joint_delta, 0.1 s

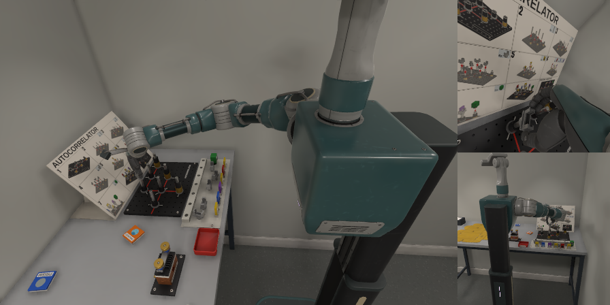R joints 64 42 -69 78 33 -84 86, 666 -304 118, 2 -1 -100, 62 -78 2, 46, tips 15 16 124, 24 78 125, 6 76 125, -10 41 59, -22 41 54. Torso joints 799. Base. Camera 207 386 698, 10 -81 -57, -99 -9 -5

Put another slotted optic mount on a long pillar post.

R513528513561519476472506t501497500i500502500m500505501r500499503l500500503 B500500500
